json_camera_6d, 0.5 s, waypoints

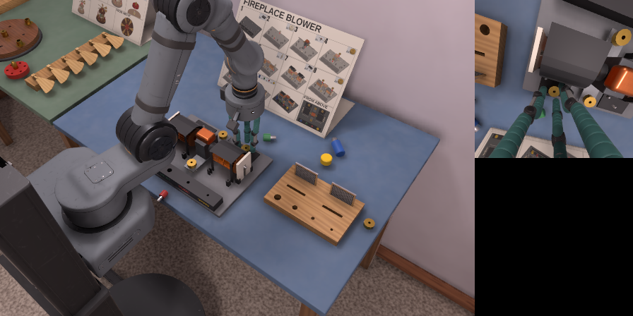R 25 -39 1203, 3 65 76, -93 30 -22, 31. Base. Camera 940, -3 -65 -76
{"arm": {"position": [0.025, -0.039, 1.203], "rotation": [0.368, 0.698, -0.614, -0.929, 0.299, -0.217], "gripper": 0.031}, "base": [0.000, 0.000, 0.000]}

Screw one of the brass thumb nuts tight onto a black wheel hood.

{"arm": {"position": [0.025, -0.031, 1.213], "rotation": [0.740, 0.493, -0.457, -0.672, 0.571, -0.472], "gripper": 0.021}, "base": [0.000, 0.000, 0.000]}
